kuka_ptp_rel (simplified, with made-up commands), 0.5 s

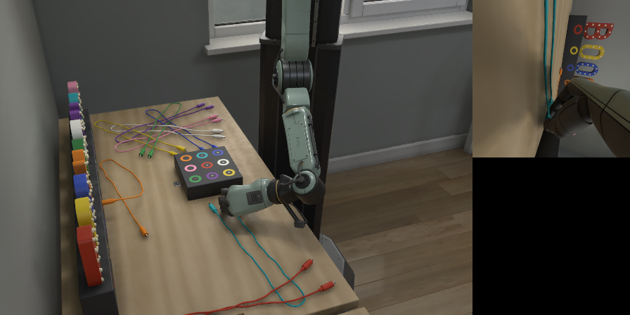R joints -18 2 64 -60 -100 54, 361 -113 18, -61 -60 -52, 68 -73 6, 0, tips 18 44 148, 22 70 151, 8 53 80, -14 49 72. Torso joints 790. Base. Camera 1377 190 840, -81 -22 -53, -26 97 -1

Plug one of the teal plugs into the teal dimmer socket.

PTP_REL {A1 2.29, A2 -3.54, A3 13.10, A4 1.14, A5 -3.05, A6 -9.15}
GRIP(0.5)
SET_thumb({thumb_x -1.7, thumb_y -7.2, thumb_z 2.9})
SET_index({index_x -2.4, index_y 8.5, index_z 4.2})
SET_middle({middle_x 0.1, middle_y 1.1, middle_z -3.4})
SET_ring({ring_x 0.0, ring_y 1.4, ring_z -3.6})
